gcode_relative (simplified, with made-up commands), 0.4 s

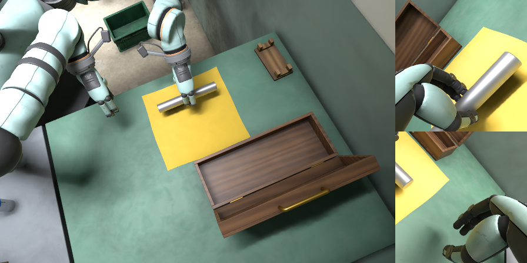R 434 -30 83, 1 -2 -100, 64 -77 2, 26, tips 12 20 104, 18 58 105, 3 59 105. L 607 59 40, 1 0 -100, -63 78 0, 18, tips 13 -23 104, 20 -54 105, 5 -54 106. Base. Camera 796 -227 700, -19 28 -94, 95 31 -10

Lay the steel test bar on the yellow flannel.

T1 G91 G1 X-0.4 Y1.2 Z-0.9 A0.0 B0.0 C-0.2 S26.3
T2 G91 G1 X-3.0 Y-2.4 Z-3.3 A0.0 B0.0 C0.0 S3.4
